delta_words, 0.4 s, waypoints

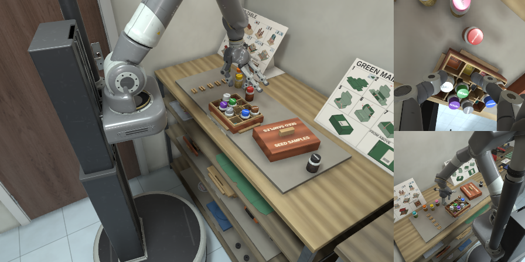R 162 652 1074, 8 99 -6, 82 -11 -57, 43, tips 0 -34 175, 30 124 157, 0 32 178, -30 123 159. Base. Camera 1633, -2 65 76, 100 3 0

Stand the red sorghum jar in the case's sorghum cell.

R right 69 down 8 away 37 cw 26 open 1t500500500i500500500m500500500r500502498 B500500500
